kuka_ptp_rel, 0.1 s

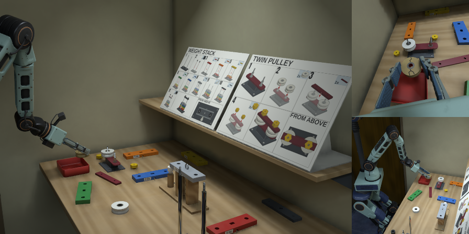R joints 6 34 31 139 38 -51 154, 543 108 98, 80 -4 -60, -5 -100 0, 56. Torso joints 310. Camera -325 -1220 628, 72 65 -25, 67 -74 0

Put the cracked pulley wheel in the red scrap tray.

PTP_REL {A1 -2.12, A2 0.98, A3 0.70, A4 0.29, A5 2.48, A6 -2.00, A7 0.38}
GRIP(45.5)
